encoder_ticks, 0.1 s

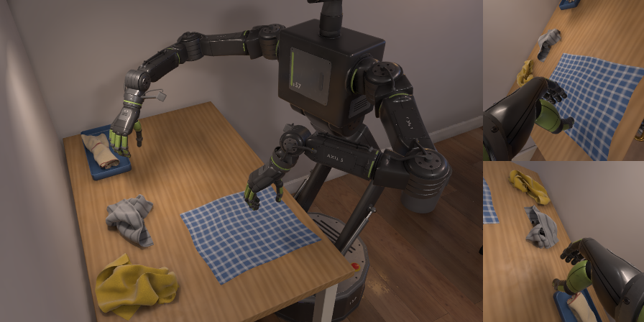R joints 74 60 -77 85 82 -52 0, 575 -321 921, 0 -1 -100, 91 42 0, 47, tips 15 16 124, 21 78 126, 4 77 125, -13 78 121, -28 80 109. L joints 71 54 -79 124 66 -68 27, 397 144 907, -12 12 -99, -71 68 17, 44, tips 15 -17 124, 21 -77 126, 4 -76 125, -13 -77 121, -27 -79 109. Torso joints 411. Base. Camera 955 756 1672, -49 -63 -60, -77 63 -4
2889,2726,1178,3015,2981,1458,2043,47,15,16,124,21,78,126,4,77,125,-13,78,121,-28,80,109,2857,2666,1152,3463,2802,1272,2351,44,15,-17,124,21,-77,126,4,-76,125,-13,-77,121,-27,-79,109,411,0,0,2048

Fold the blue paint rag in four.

2887,2719,1178,3001,2986,1459,2034,47,15,15,124,21,77,126,4,78,125,-12,77,121,-27,79,110,2857,2660,1151,3453,2804,1272,2346,44,15,-17,124,21,-77,126,4,-77,126,-13,-77,121,-28,-79,109,411,-30,5,2098
